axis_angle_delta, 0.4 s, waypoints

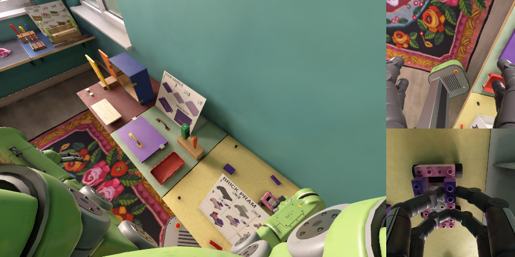R 234 -416 83, 1 0 -100, -72 70 0, 9, tips 18 -13 145, 18 12 145, -18 4 143, -18 -5 143. L 269 551 328, 0 0 -100, 90 -44 0, 126, tips 18 74 147, 18 -74 147, -18 -74 147, -18 74 147. Base. Camera 103 6 955, 56 4 -82, 8 -100 0

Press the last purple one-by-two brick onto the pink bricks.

right position: 0.1 0.1 -0.5; rotation: 0.27 0.09 -0.96 1.5; gripper: 0.0; thumb: 0.0 2.4 -1.3; index: 0.0 -3.6 -2.2; middle: 0.0 -3.0 -2.1; ring: 0.0 3.0 -2.0
left position: 0.0 0.0 0.0
base: 0.0 0.0 0.0
